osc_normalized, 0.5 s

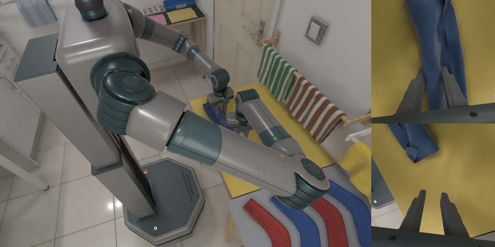R 452 -131 850, 0 0 -100, 86 -51 0, 30. L 465 105 778, 5 1 -100, -100 -5 -5, 32. Base. Camera 132 -585 1641, 12 63 -77, 95 -30 -9

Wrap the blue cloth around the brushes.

[0.000, 0.000, 0.000, 0.000, 0.000, 0.000, 0.53, -0.001, -0.002, 0.056, 0.000, 0.000, 0.000, 0.58, 0.000, 0.000, 0.000]
